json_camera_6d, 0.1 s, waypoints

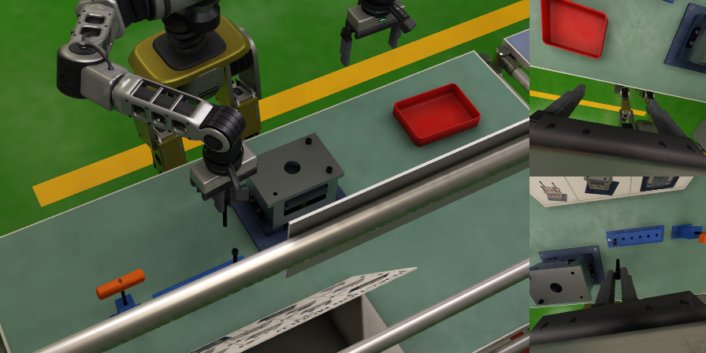R -74 47 1514, -2 60 80, -82 45 -36, 12. L 224 -270 1766, -2 61 80, -89 36 -29, 110. Base. Camera 2374, 2 -60 -80
{"right": {"position": [-0.074, 0.047, 1.514], "rotation": [0.571, 0.665, -0.481, -0.821, 0.446, -0.357], "gripper": 0.012}, "left": {"position": [0.224, -0.270, 1.766], "rotation": [0.460, 0.712, -0.531, -0.888, 0.355, -0.293], "gripper": 0.110}, "base": [0.000, 0.000, 0.000]}

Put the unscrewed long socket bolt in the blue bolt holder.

{"right": {"position": [-0.082, 0.078, 1.517], "rotation": [0.163, 0.788, -0.594, -0.987, 0.119, -0.112], "gripper": 0.000}, "left": {"position": [0.224, -0.269, 1.766], "rotation": [0.470, 0.708, -0.527, -0.883, 0.363, -0.299], "gripper": 0.110}, "base": [0.000, 0.000, 0.001]}
